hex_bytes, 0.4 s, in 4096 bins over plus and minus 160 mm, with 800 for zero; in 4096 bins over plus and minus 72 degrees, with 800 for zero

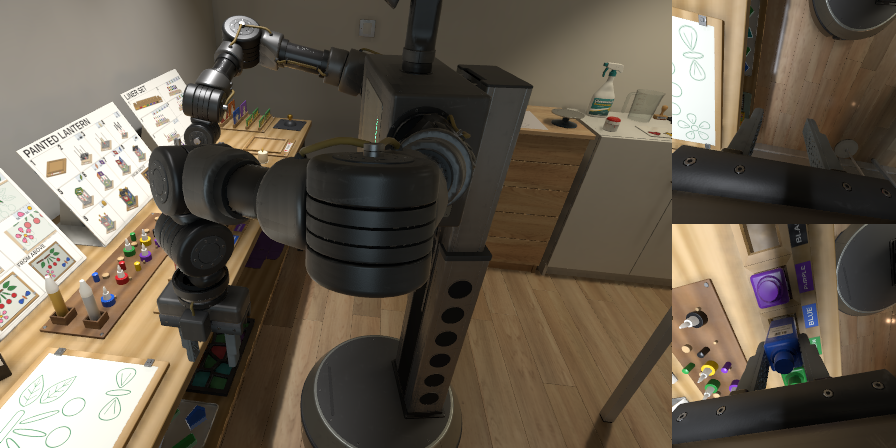R -305 572 946, 0 100 0, 99 0 -11, 35. L -157 494 403, 0 100 0, 99 0 -11, 50. Base. Camera 668, 3 54 84, 100 -5 0

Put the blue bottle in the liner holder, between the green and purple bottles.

7FE80597F800800800C728008008008008008008AA800800800
